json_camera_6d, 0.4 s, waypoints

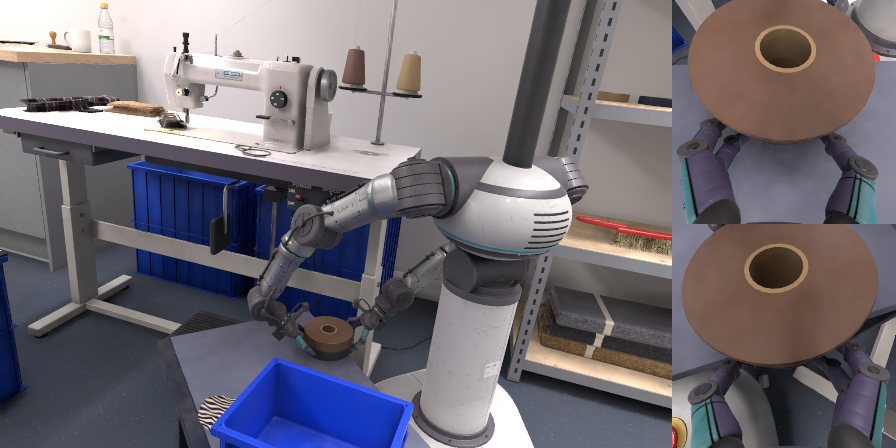R 29 289 1157, -72 69 6, -26 -35 90, 62, tips 0 -37 96, 8 43 95, -8 28 97. L -67 289 1119, 56 66 50, 36 35 -87, 61, tips 0 34 96, 8 -46 95, -8 -31 97. Camera 673, 9 -94 -34
{"right": {"position": [0.029, 0.289, 1.157], "rotation": [-0.638, -0.635, -0.435, -0.263, -0.351, 0.899], "gripper": 0.062, "thumb": [0.000, -0.037, 0.096], "index": [0.008, 0.043, 0.095], "middle": [-0.008, 0.028, 0.097]}, "left": {"position": [-0.067, 0.289, 1.119], "rotation": [0.745, -0.665, 0.042, 0.359, 0.347, -0.867], "gripper": 0.061, "thumb": [0.000, 0.034, 0.096], "index": [0.008, -0.046, 0.095], "middle": [-0.008, -0.031, 0.097]}}

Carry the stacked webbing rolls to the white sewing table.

{"right": {"position": [0.024, 0.279, 1.147], "rotation": [-0.632, -0.640, -0.438, -0.271, -0.347, 0.898], "gripper": 0.050, "thumb": [0.000, -0.034, 0.097], "index": [0.008, 0.035, 0.097], "middle": [-0.008, 0.035, 0.097]}, "left": {"position": [-0.059, 0.280, 1.119], "rotation": [0.743, -0.669, 0.026, 0.347, 0.351, -0.870], "gripper": 0.047, "thumb": [0.000, 0.027, 0.097], "index": [0.008, -0.031, 0.098], "middle": [-0.008, -0.030, 0.098]}}
